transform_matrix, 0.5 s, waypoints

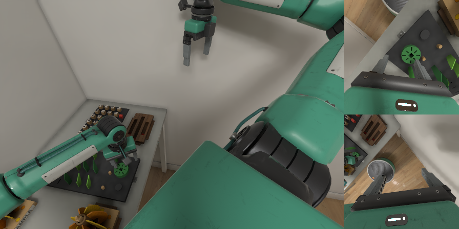R 410 -527 402, 0 0 -100, 0 -100 0, 110. L 463 -164 59, 0 0 -100, 40 91 0, 74. Base. Camera 109 -64 655, 47 -52 -71, -74 -67 0
right matrix: 1.000 0.000 -0.003 0.410 0.000 -1.000 0.002 -0.527 -0.003 -0.002 -1.000 0.402; gripper: 0.110
left matrix: -0.915 0.405 -0.003 0.463 0.404 0.915 0.004 -0.164 0.005 0.002 -1.000 0.059; gripper: 0.074
base: 0.000 0.000 0.000

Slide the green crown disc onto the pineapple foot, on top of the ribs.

right matrix: 1.000 0.000 -0.002 0.410 0.000 -1.000 0.002 -0.527 -0.002 -0.002 -1.000 0.402
left matrix: -0.998 0.058 0.001 0.463 0.058 0.998 -0.001 -0.136 -0.001 -0.001 -1.000 0.062
